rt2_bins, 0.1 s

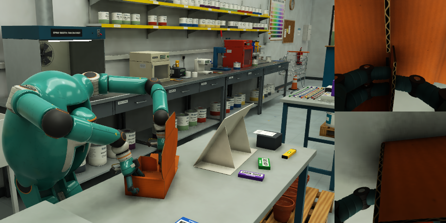R 475 -125 819, 38 5 -92, -10 99 1, 6, tips 0 -11 124, 12 11 128, -12 12 126. L 501 124 834, 12 2 -99, -9 100 1, 0, tips 0 10 127, 12 -6 129, -12 -6 130. Base. Camera 990 -1254 1438, -33 92 -23, 94 34 1

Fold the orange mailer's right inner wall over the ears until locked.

0 127 128 128 128 128 128 255 128 128 128 128 128 128 128 128 128 128 128 128 128 128 128 248 128 129 128 128 126 128 128 126 128 128 128 128
